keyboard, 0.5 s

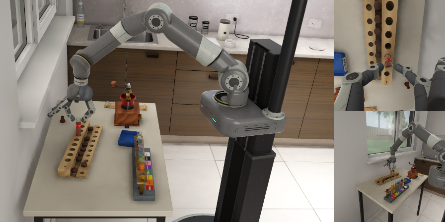R -329 923 1673, -7 100 0, -100 -7 3, 28, tips 0 -27 175, 30 122 160, 0 24 178, -30 119 162. Base. Camera 1059, 4 45 89, 100 -9 0

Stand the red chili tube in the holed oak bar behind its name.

> f6 x23 thumb 0 3 -1 index 0 -2 1 middle 0 -7 -3 ring 0 -1 2
